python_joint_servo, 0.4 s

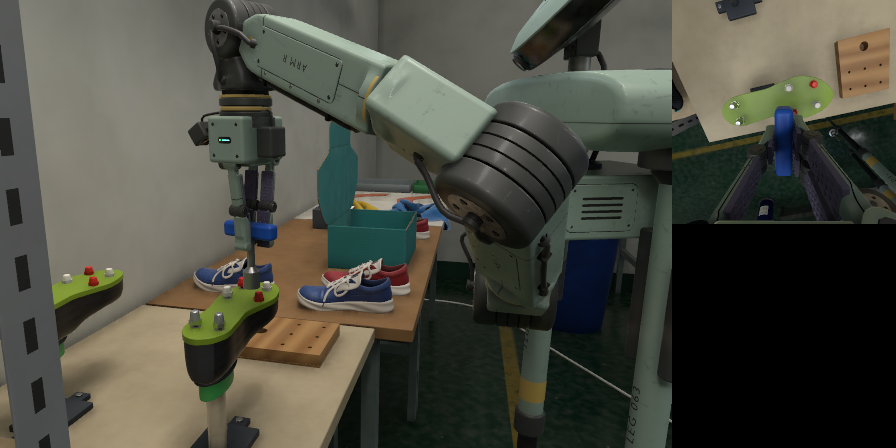R joints -67 120 57 103 51 110 -17, 598 25 271, 0 0 -100, -57 -82 0, 16. Torso joints 576. Camera 568 680 420, -12 -97 -21, -99 12 0
arm.servo_j([-1.170, 2.093, 1.000, 1.790, 0.893, 1.926, -0.296])
arm.gripper.move(0.016)
torso.move(0.576)

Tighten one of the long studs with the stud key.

arm.servo_j([-1.227, 2.089, 1.073, 1.676, 0.959, 1.939, -0.365])
arm.gripper.move(0.000)
